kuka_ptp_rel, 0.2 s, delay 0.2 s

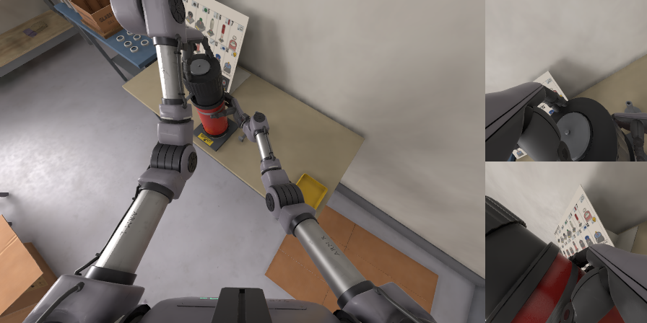R joints 41 -17 45 82 -34 -5, 704 133 206, 13 99 0, 99 -13 1, 96, tips 15 -20 119, 27 111 122, 5 111 123, -16 109 120, -40 103 102. L joints 63 -8 72 11 -99 -18, 704 156 396, 3 -1 -100, -88 48 -3, 96, tips 15 13 122, 26 -105 125, 5 -106 125, -11 -40 66, -27 -38 60. Torso joints 423. Base. Camera 216 1 790, 35 1 -94, 2 -100 0

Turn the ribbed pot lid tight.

R: PTP_REL {A1 0.50, A2 0.14, A3 -0.70, A4 0.39, A5 -0.14, A6 -0.20}
L: PTP_REL {A1 0.41, A2 -0.32, A3 0.31, A4 -1.25, A5 0.37, A6 1.38}
L: GRIP(89.1)
